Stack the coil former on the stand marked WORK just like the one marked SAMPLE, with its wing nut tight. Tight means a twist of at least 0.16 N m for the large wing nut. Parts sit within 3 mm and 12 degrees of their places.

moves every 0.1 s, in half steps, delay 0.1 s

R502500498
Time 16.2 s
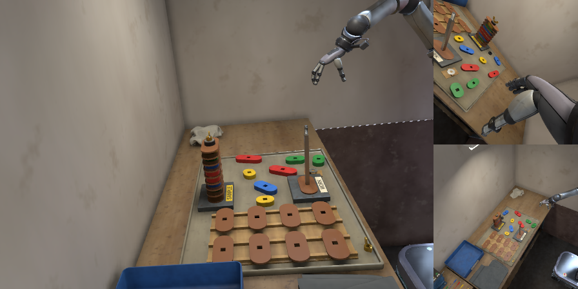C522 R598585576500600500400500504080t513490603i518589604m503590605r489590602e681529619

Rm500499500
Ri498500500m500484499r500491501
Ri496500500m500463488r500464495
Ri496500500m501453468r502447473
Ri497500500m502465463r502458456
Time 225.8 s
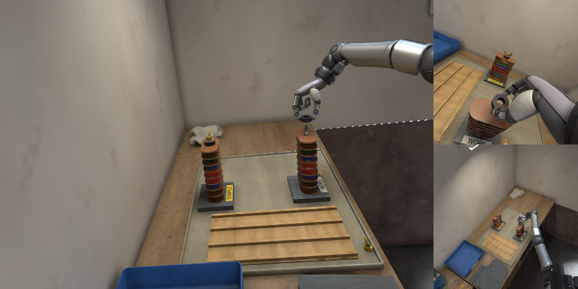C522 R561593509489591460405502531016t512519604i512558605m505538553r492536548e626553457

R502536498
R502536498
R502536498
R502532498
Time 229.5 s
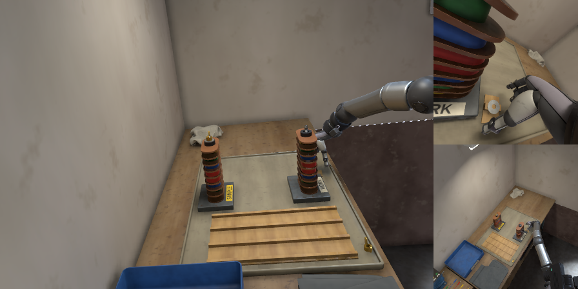C522 R572643535487598484424500564058t513491603i512587604m505536562r492534555e625572466

R500540498t500510498i500490497
R502556498t500514492i500487490
R502556498t500513487i500488486
R502538498t500510489i501491490
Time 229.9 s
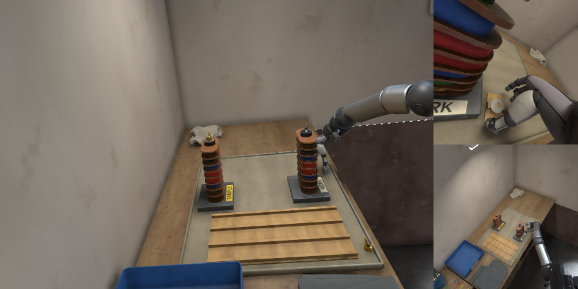C522 R572648535487598484424500564042t513502602i512575602m505536562r492534555e626575467

Rt500507496i501496498
Rt499502499i500498499m500500499r500500499
R502500498t500500499i500498499m500501500r500500501
Rt500501498r500500501
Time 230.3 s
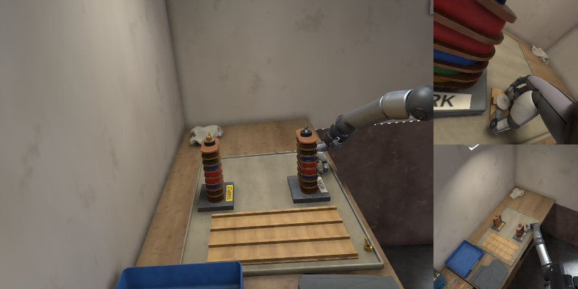C522 R572653535487598484424500564027t513512592i513567593m505536562r492534555e627578469

Ri500497500
Rt500502499i500499500
Rt500504499i500497499m500500499r500500498
Rt501507500i501493500m500499500r500500499
Rt501511500i501489500
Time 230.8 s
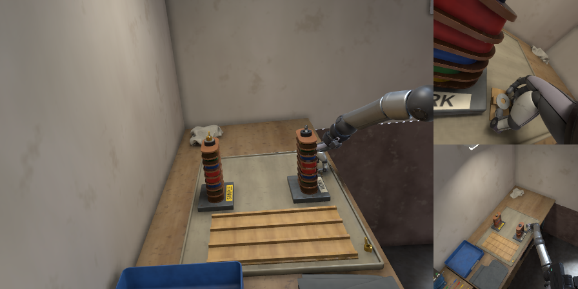C522 R572653535487598484424500564023t513515590i513563591m505537562r492534555e627578469

Ri500495500r500500501
Rt501507500i501495500
Rt499496499i500498499
Rt499497499i501495498m500500498r500500498
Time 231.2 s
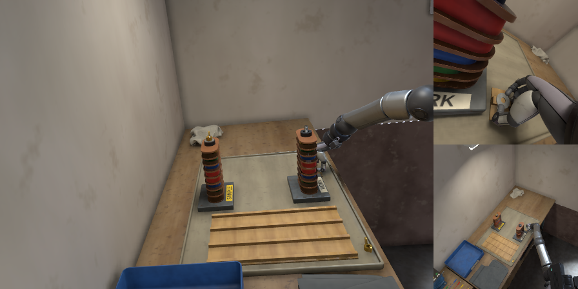C522 R572653535487598484424500564012t514522591i514558592m505536562r492534556e627578469

Rm500500497
R502494496t501502499i501496499r500500497
R502472496t501504499m500500497
R500444496i500496500r500500498
